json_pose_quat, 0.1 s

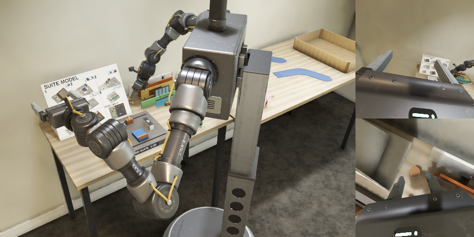R 574 -427 868, 45 -1 -89, -3 -100 0, 55. L 466 442 1406, 82 -56 -7, -57 -82 -6, 110. Base. Camera -134 1226 2022, 21 -77 -60, -97 -26 1
{"right": {"position": [0.574, -0.427, 0.868], "rotation": [0.002, 0.973, -0.015, 0.232], "gripper": 0.055}, "left": {"position": [0.466, 0.442, 1.406], "rotation": [0.180, 0.692, -0.237, 0.657], "gripper": 0.110}, "base": [0.000, 0.000, 0.000]}

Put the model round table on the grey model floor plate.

{"right": {"position": [0.575, -0.428, 0.863], "rotation": [0.003, 0.972, -0.014, 0.234]}, "left": {"position": [0.465, 0.442, 1.406]}}
